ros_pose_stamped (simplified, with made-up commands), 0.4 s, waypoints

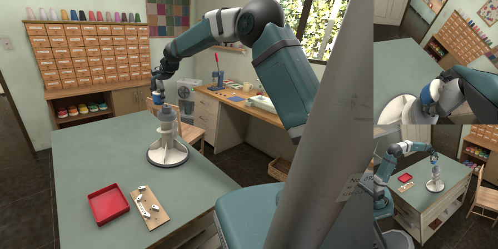R 656 310 340, 0 0 -100, 90 44 0, 49, tips 15 14 125, 22 79 125, 4 79 126. Base. Camera -176 328 635, 87 -16 -46, -17 -99 2
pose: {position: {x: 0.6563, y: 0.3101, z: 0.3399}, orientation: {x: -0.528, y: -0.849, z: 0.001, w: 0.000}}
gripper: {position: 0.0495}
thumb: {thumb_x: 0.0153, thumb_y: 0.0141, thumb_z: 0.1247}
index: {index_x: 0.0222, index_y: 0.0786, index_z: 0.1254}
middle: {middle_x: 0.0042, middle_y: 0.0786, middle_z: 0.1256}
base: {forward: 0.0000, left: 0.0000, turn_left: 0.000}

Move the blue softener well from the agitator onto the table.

pose: {position: {x: 0.6019, y: 0.4132, z: 0.2499}, orientation: {x: -0.453, y: -0.892, z: -0.001, w: 0.002}}
gripper: {position: 0.0346}
thumb: {thumb_x: 0.0182, thumb_y: 0.0513, thumb_z: 0.1144}
index: {index_x: 0.0203, index_y: 0.0535, index_z: 0.1193}
middle: {middle_x: 0.0048, middle_y: 0.0647, middle_z: 0.1221}
